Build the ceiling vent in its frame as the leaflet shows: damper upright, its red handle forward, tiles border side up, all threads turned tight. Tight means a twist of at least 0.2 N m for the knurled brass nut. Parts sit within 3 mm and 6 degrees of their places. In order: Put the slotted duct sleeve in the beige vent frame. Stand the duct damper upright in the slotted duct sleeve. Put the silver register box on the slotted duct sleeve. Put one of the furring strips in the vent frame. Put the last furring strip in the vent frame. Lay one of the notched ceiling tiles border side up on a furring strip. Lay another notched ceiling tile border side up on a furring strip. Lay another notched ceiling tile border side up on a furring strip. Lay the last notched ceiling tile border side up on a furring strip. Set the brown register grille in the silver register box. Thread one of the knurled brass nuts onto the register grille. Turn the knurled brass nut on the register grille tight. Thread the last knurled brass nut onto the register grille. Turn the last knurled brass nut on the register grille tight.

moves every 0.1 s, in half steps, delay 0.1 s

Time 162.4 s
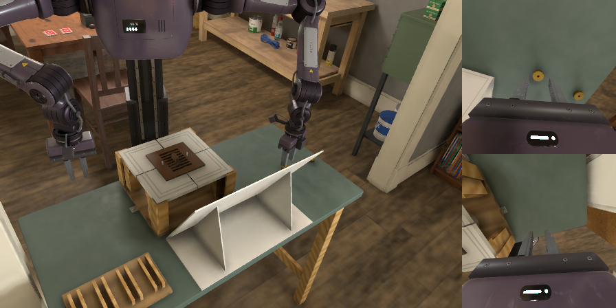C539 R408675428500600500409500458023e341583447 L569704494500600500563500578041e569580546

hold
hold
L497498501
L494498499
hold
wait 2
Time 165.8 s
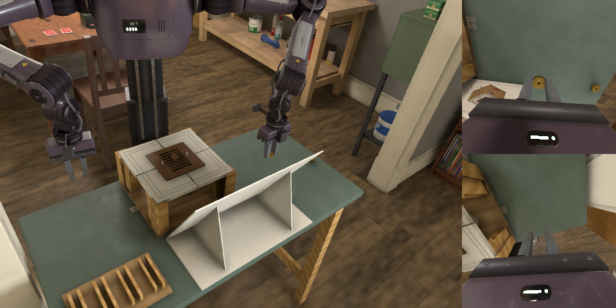C539 R408675428500600501409500458023e341583447 L544688484500600500581500559025e570579542

L393438463500534500500
L392442463502534501500e495496407
L387448463502534501500e486494389
L385456462500534500500e471492378
L383462458500532500500e459486370
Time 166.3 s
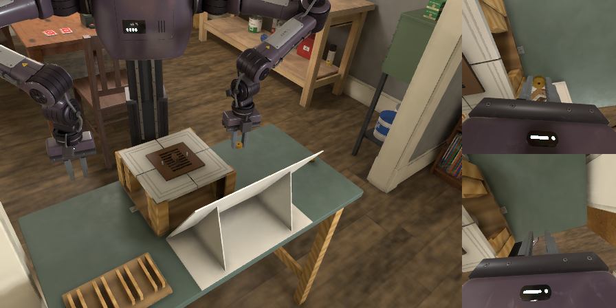C539 R408675428500600500409500458023e341583447 L517674474501600500595499532025e568579523

L384468459500532500500e444478370
Re503506499 L389474463500532500500e434468381
L401478467499528502500e429464401
L420480473500522500500e438474425
L439484480499516502500
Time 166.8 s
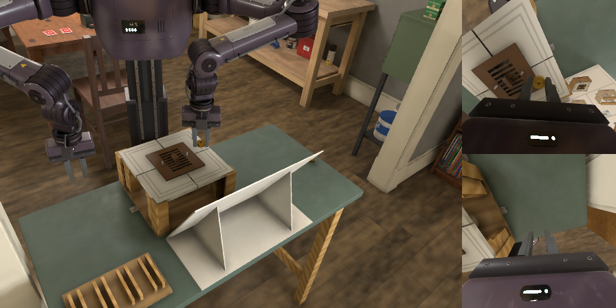C539 R408675428500600501409501458023e341583447 L486666462501600500600499502025e549571486

L458494487499512502500
L475506493499508502500
L487516499
L497522501500502500500
L501522503
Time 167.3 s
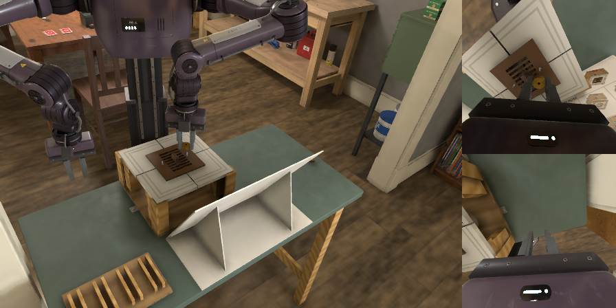C539 R408675428500600501409501458023e341583447 L479668460500600500600500496025e544572481

L503516504
hold
hold
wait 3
L503498504
hold
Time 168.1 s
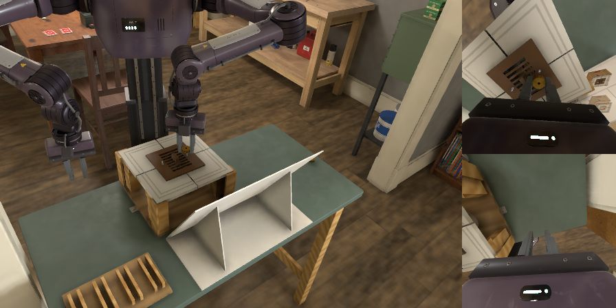C539 R408675428500600501409501458023e341583447 L480670460501600500600499495025e544574481

hold
hold
L500506509
L501510516
L503512517499500502500
L502510514
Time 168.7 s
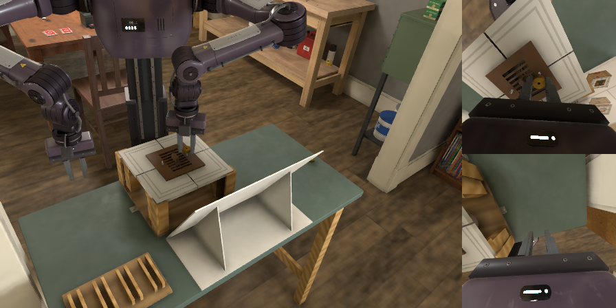C539 R408675428500600501409501458023e341583447 L480672461501600500600499495025e544575481

hold
L500500504
hold
hold
L500500504
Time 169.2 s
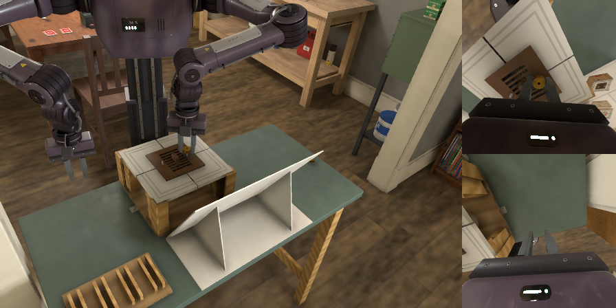C539 R408675428500600501409501458023e341583447 L480673463500600500600500495025e545576482

L500502504
L500504504
L501506503
L501510503
L501510503
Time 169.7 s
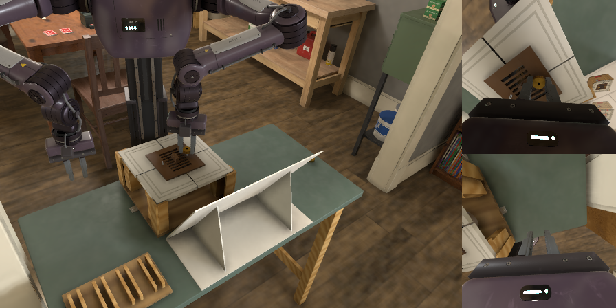C539 R408675428500600501409501458023e341583447 L480674463500600500600500495025e545576482

L501506503
L501498503
hold
hold
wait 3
L499498502500550500500
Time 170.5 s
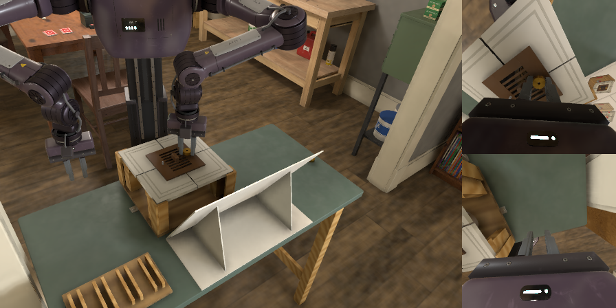C539 R408675428500600501409501458023e341583447 L480675463500600500600500495025e545577482

L499498502500598500500
L499498502500614500500e490474489
L501498503500616500500
L501498503500616500500
L501498503500616500500e490476493
